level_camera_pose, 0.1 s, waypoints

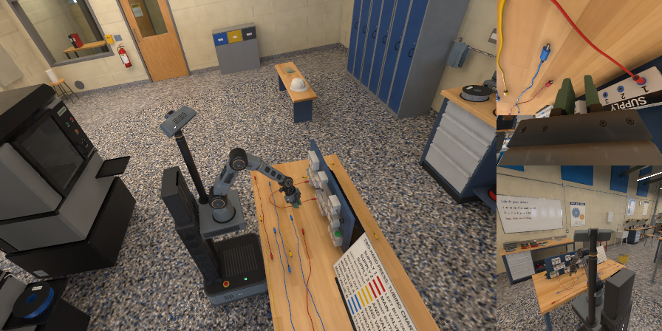R 121 1243 1010, 32 92 -24, 62 -1 79, 20. Base. Camera 1327, -10 65 75, 99 15 0
R530811502532592476562499579020 B500500500

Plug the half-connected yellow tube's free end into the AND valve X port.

R528811495529592473569499573020
